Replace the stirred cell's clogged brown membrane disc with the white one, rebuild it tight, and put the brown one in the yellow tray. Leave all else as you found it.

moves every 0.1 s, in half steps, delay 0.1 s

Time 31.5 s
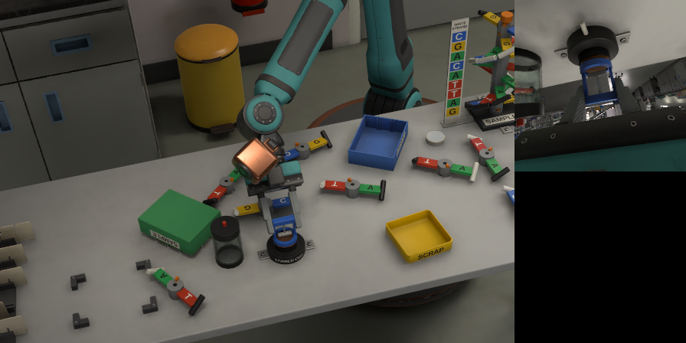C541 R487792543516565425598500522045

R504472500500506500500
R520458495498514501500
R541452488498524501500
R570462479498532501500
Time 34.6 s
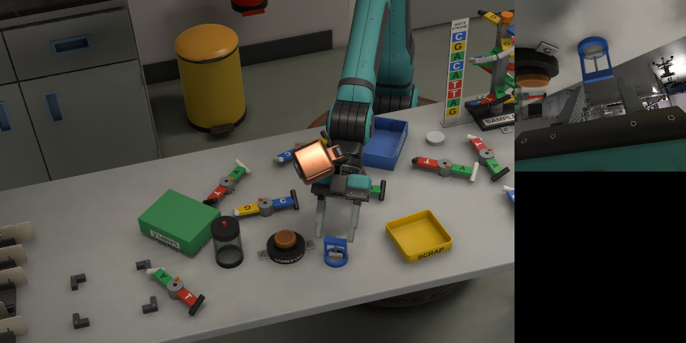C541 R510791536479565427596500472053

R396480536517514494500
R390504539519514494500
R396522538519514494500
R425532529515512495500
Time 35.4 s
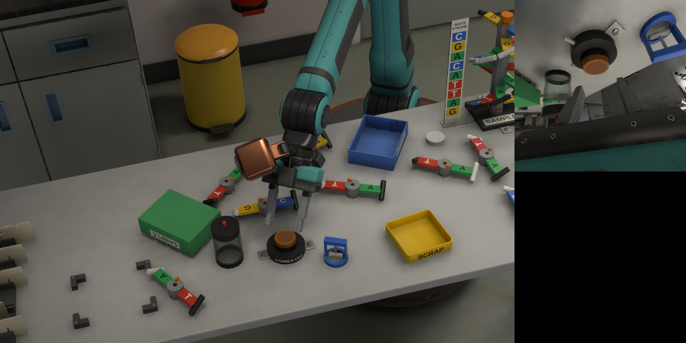C541 R486792544475577442592500461053

R503498501500500500500
hold
hold
R503512501
R503526503
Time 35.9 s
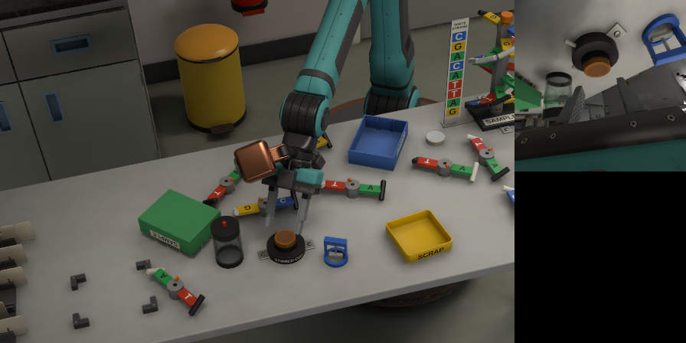C541 R486793544475578442592500460053

R503536503
R502532504
R501520502
hold
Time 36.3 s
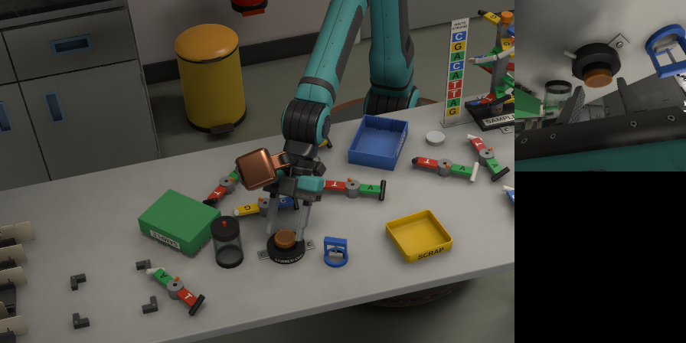C541 R486798544475578442592500460053

hold
hold
R501498502500500500489
hold
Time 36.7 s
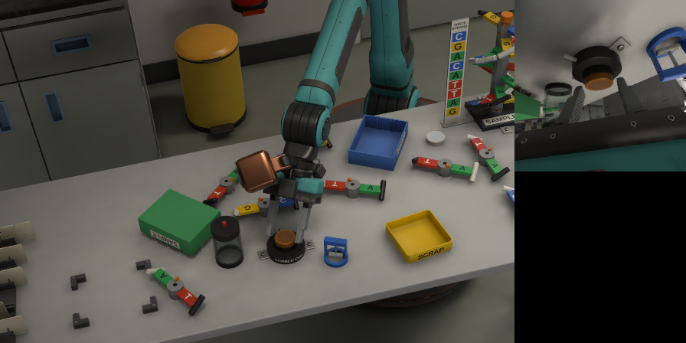C541 R486799544475578442592500460053

hold
hold
R503492501
R503482501
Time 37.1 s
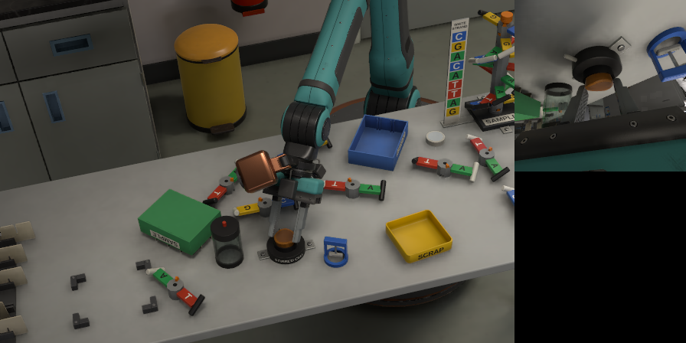C541 R486799544475578442592500460042

R503472501
R501462502
R501464502
R501474502
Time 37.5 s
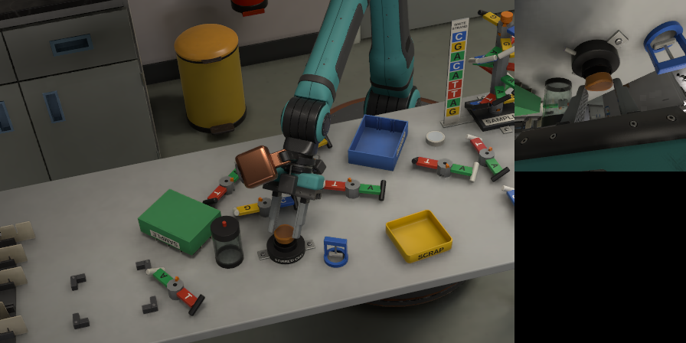C541 R486795544475578442592500460042

hold
hold
hold
R509484500500496500500
R522474501500490500500
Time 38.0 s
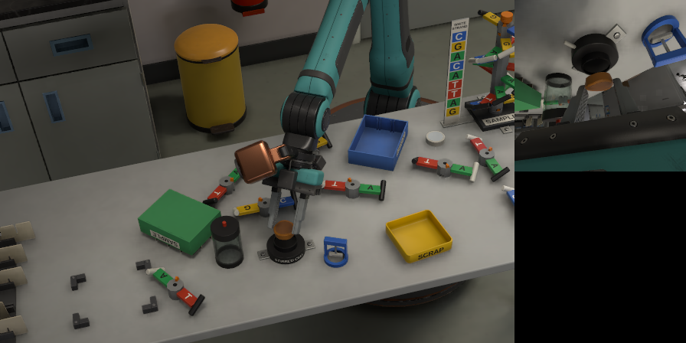C541 R486793544475578442592500460042

R557472500500482500500
R594480499500476500500
R624490499500472500500
R640494498500470500500
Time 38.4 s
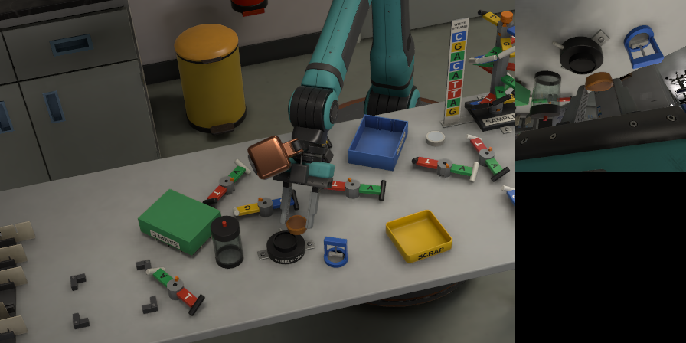C541 R495790544480578440595500469042

R644496499500468500500
R647498500499468498500
R647498500499468498500
R647496500499468498500
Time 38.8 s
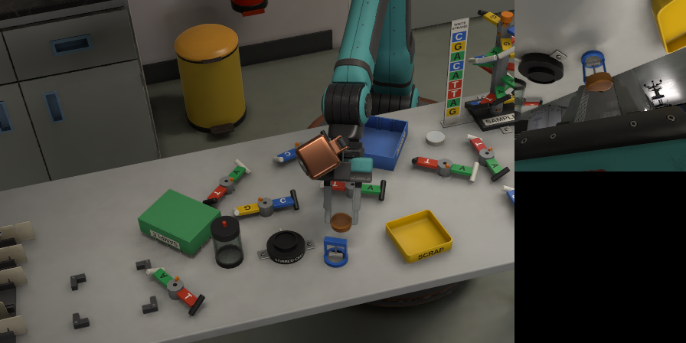C541 R518790544491578438599500486042

R647498500499468498500
R647502500500466500500
R639516501499466498500
R621536500499464498500
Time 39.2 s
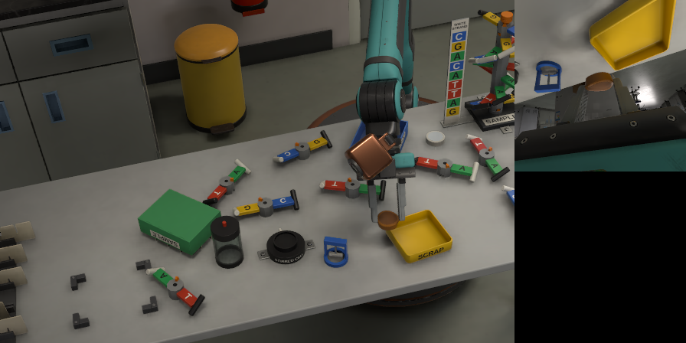C541 R541790543502578437600501503042

R584562502499468498500
R547580501499474498500
R519572503499484498500
R505552502
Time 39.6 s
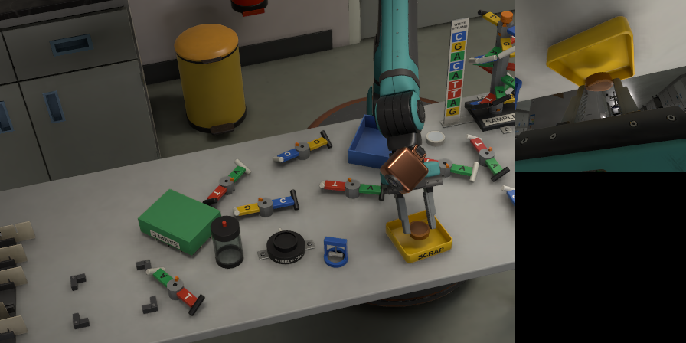C541 R555800543512578438598500520042

R501526502500496500500
R499510503500498500508
hold
hold
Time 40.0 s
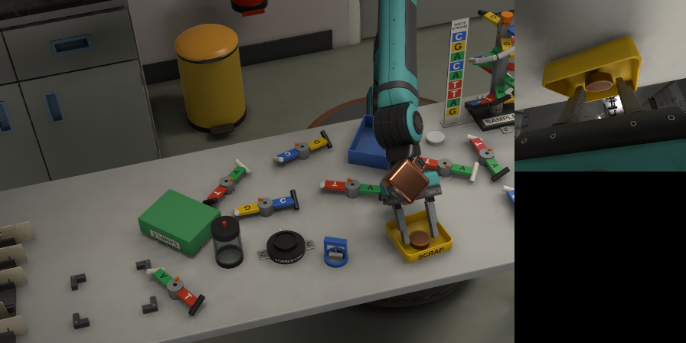C541 R555805543514578439597500523050

hold
hold
R501496502
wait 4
R498498501
hold
hold
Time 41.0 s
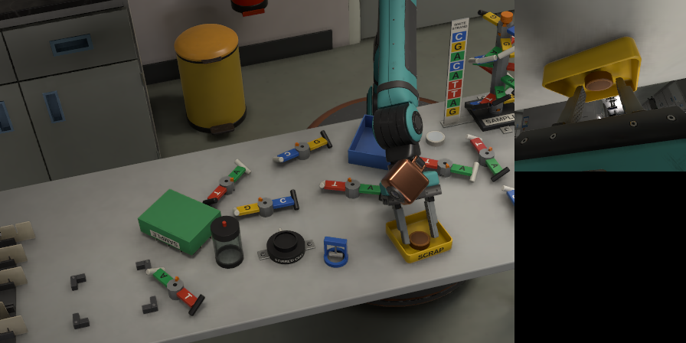C541 R555805543514578439597500523050

hold
R499480503
R500460504500498500500
R505428515500488500500
R510408533500476500500
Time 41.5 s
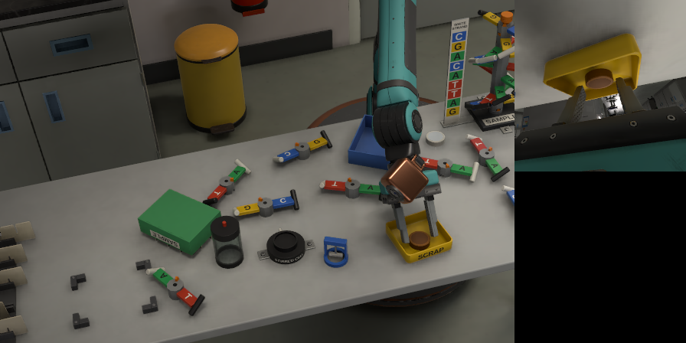C541 R555803543514578439597500523050

R520422568500468500500
R530450605500464500500
R538480632500464500500
R539492645500464500500
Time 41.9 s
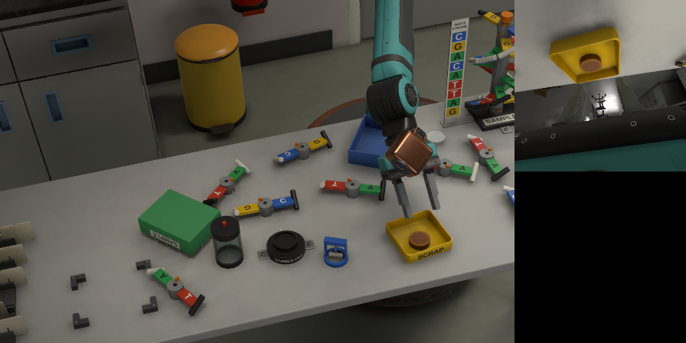C541 R557791552523578441593500537050

R538496647500464500500
R538498647502462499500
R538500647502462499500
R540500647502462499500
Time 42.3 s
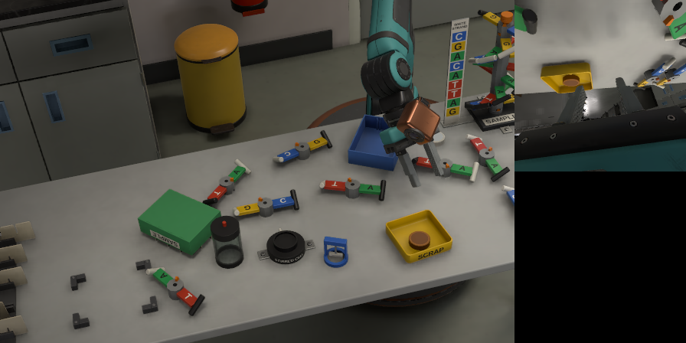C541 R563790575534578447584501554050

R538500647502464499500
R538498647500464500500
R539498649502464499500
R538502647502464499500
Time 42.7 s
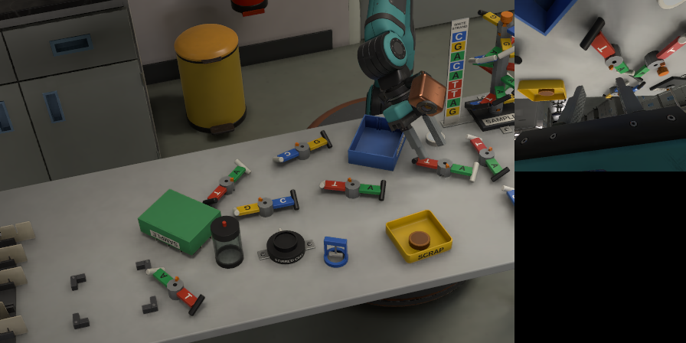C541 R569790598544578455571501570050

R534518634502468499500
R527536613502472499500
R519550575502480499500
R511550543
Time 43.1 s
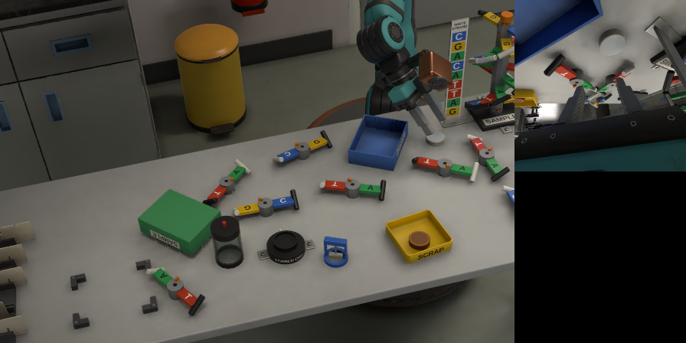C541 R575792620552578463557501582050

R504538518
hold
hold
hold
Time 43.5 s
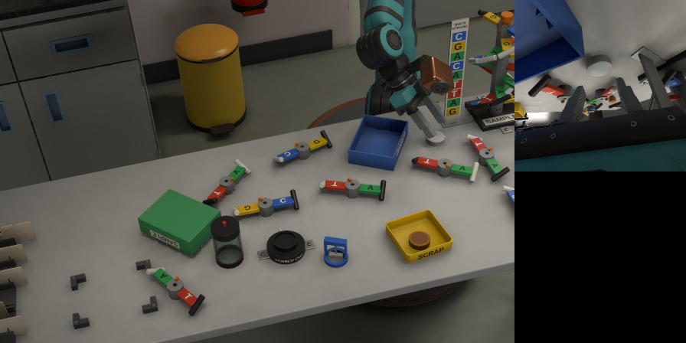C541 R576799625554578467553500585050

R501498502
hold
R502506504
R504520505
R505532506
R505536506
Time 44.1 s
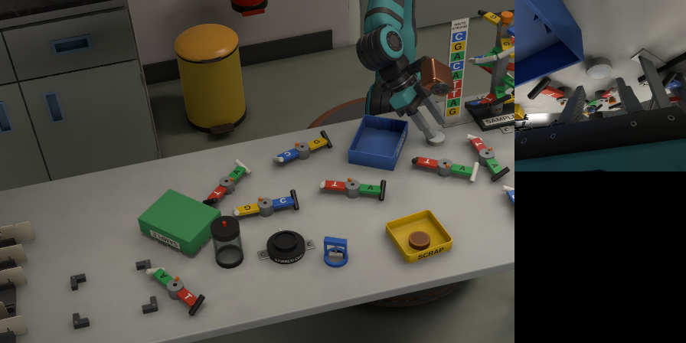C541 R576801625554578467553500585050

R502530505
hold
hold
hold
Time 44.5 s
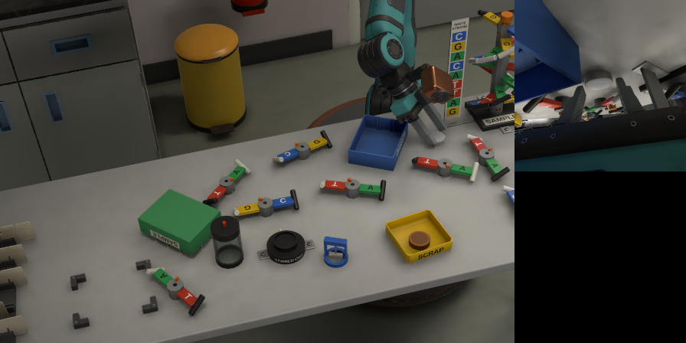C541 R577806626554578467553500585050

R501500502500500500492
hold
hold
hold
